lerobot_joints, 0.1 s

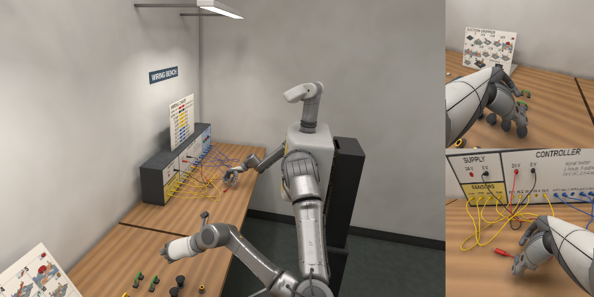R joints -8 73 -38 96 -18 4 127, 479 -437 25, 14 58 -80, 97 -23 0, 12, tips 16 31 122, 18 71 124, 7 47 80, -11 44 71. L joints -18 53 -1 136 26 -57 84, 483 396 184, 34 -49 -80, -82 -57 0, 12, tips 17 -31 122, 18 -71 123, 7 -46 80, -11 -43 71. Torso joints 803. Base. Camera 115 1146 932, 23 -90 -37, -97 -26 2
{"right_j1.pos": -7.7, "right_j2.pos": 72.6, "right_j3.pos": -38.0, "right_j4.pos": 95.8, "right_j5.pos": -18.4, "right_j6.pos": 4.5, "right_j7.pos": 127.4, "right_grip.pos": 12, "right_thumb_x.pos": 16.4, "right_thumb_y.pos": 30.6, "right_thumb_z.pos": 122.1, "right_index_x.pos": 18.0, "right_index_y.pos": 70.9, "right_index_z.pos": 123.8, "right_middle_x.pos": 7.1, "right_middle_y.pos": 46.8, "right_middle_z.pos": 79.9, "right_ring_x.pos": -10.6, "right_ring_y.pos": 43.7, "right_ring_z.pos": 71.4, "left_j1.pos": -18.1, "left_j2.pos": 52.5, "left_j3.pos": -0.8, "left_j4.pos": 136.4, "left_j5.pos": 25.8, "left_j6.pos": -57.4, "left_j7.pos": 84.1, "left_grip.pos": 11, "left_thumb_x.pos": 16.5, "left_thumb_y.pos": -31.1, "left_thumb_z.pos": 121.7, "left_index_x.pos": 17.8, "left_index_y.pos": -71.2, "left_index_z.pos": 123.1, "left_middle_x.pos": 6.8, "left_middle_y.pos": -46.4, "left_middle_z.pos": 80.0, "left_ring_x.pos": -11.1, "left_ring_y.pos": -43.5, "left_ring_z.pos": 71.1, "t1.pos": 803.2, "forward.pos": 0.0, "left.pos": 0.0, "turn_left.pos": 0.0}

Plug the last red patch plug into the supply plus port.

{"right_j1.pos": -7.9, "right_j2.pos": 74.4, "right_j3.pos": -38.3, "right_j4.pos": 97.9, "right_j5.pos": -18.4, "right_j6.pos": 5.0, "right_j7.pos": 127.4, "right_grip.pos": 11, "right_thumb_x.pos": 16.2, "right_thumb_y.pos": 30.8, "right_thumb_z.pos": 122.5, "right_index_x.pos": 18.0, "right_index_y.pos": 70.7, "right_index_z.pos": 123.8, "right_middle_x.pos": 7.1, "right_middle_y.pos": 46.8, "right_middle_z.pos": 80.1, "right_ring_x.pos": -10.6, "right_ring_y.pos": 43.7, "right_ring_z.pos": 71.5, "left_j1.pos": -18.1, "left_j2.pos": 52.5, "left_j3.pos": -0.8, "left_j4.pos": 136.4, "left_j5.pos": 25.8, "left_j6.pos": -57.4, "left_j7.pos": 84.1, "left_grip.pos": 11, "left_thumb_x.pos": 16.7, "left_thumb_y.pos": -31.0, "left_thumb_z.pos": 121.7, "left_index_x.pos": 17.8, "left_index_y.pos": -70.6, "left_index_z.pos": 123.0, "left_middle_x.pos": 6.7, "left_middle_y.pos": -46.6, "left_middle_z.pos": 80.3, "left_ring_x.pos": -11.1, "left_ring_y.pos": -43.3, "left_ring_z.pos": 70.5, "t1.pos": 803.1, "forward.pos": 0.0, "left.pos": 0.0, "turn_left.pos": 0.0}
